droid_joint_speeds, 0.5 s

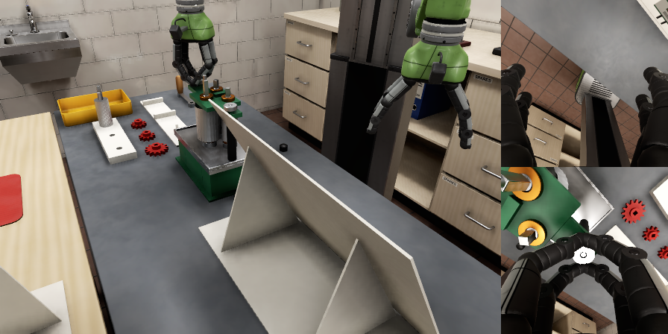R joints -5 -12 91 28 128 137 -163, 518 -163 1061, 0 0 -100, 43 -90 0, 0, tips 19 -4 144, 18 2 144, -18 2 145, -18 -4 145. L joints 20 -17 76 59 107 163 -165, 456 336 1060, 0 0 -100, 32 -95 0, 126, tips 18 74 147, 18 -74 147, -18 -74 147, -18 74 147. Torso joints 832. Base. Camera 1089 503 1345, -64 -56 -52, -65 76 -1

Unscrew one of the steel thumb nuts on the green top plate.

[0.00, 0.00, 0.00, 0.00, 0.00, 0.00, 0.00, 0.87, -0.002, -0.032, 0.011, 0.000, 0.047, 0.014, 0.000, 0.052, 0.015, 0.000, -0.047, 0.014, 0.00, 0.00, 0.00, 0.00, 0.00, 0.00, 0.00, 0.00, 0.000, 0.000, 0.000, 0.000, 0.000, 0.000, 0.000, 0.000, 0.000, 0.000, 0.000, 0.000, 0.000, 0.000, 0.000, 0.000]
